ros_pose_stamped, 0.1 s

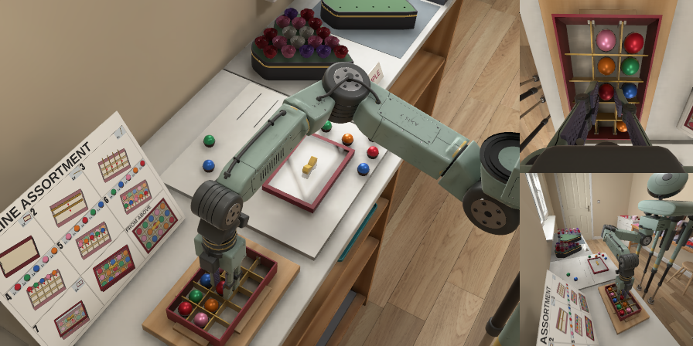R 641 338 68, 0 0 -100, 100 -2 0, 26. Base. Camera 221 900 1183, 34 -57 -75, -86 -51 0
pose: {position: {x: 0.6407, y: 0.3377, z: 0.0680}, orientation: {x: -0.714, y: -0.701, z: 0.000, w: 0.003}}
gripper: {position: 0.0259}
base: {forward: 0.0000, left: 0.0000, turn_left: 0.000}

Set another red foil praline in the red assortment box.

pose: {position: {x: 0.6407, y: 0.3377, z: 0.0681}, orientation: {x: -0.714, y: -0.701, z: 0.000, w: 0.003}}
gripper: {position: 0.0409}
base: {forward: -0.0001, left: -0.0001, turn_left: 0.000}
